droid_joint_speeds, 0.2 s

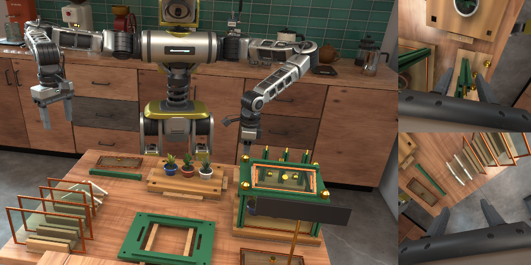R joints 123 71 -121 99 -80 90 -26, 419 -390 281, 0 0 -100, 78 -62 0, 66. L joints 100 53 -123 115 -95 65 -42, 383 230 126, 0 0 -100, -97 24 0, 48. Torso joints 480. Base. Camera 1379 -76 735, -88 12 -46, 11 99 5

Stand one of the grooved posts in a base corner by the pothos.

[0.00, 0.00, 0.00, 0.00, 0.00, 0.00, 0.00, 0.40, 0.02, -0.01, -0.03, 0.00, 0.01, -0.02, 0.00, 0.56, 0.000, 0.000, 0.000, 0.00]
